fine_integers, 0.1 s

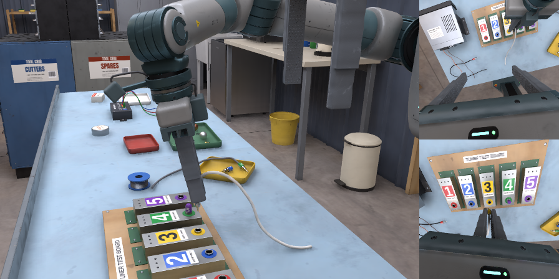R 652 100 116, -21 3 -98, -14 -99 0, 10. L 524 231 317, 0 0 -100, 0 -100 0, 128. Camera 739 696 417, -17 -93 -33, -98 18 0
65189,10032,11612,-31038,2213,3274,1038,52420,23084,31658,31403,-4,-27,12800

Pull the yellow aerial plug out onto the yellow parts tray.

63942,7604,11435,-31118,2793,2672,37,52425,23083,31650,31413,-2,-13,12800
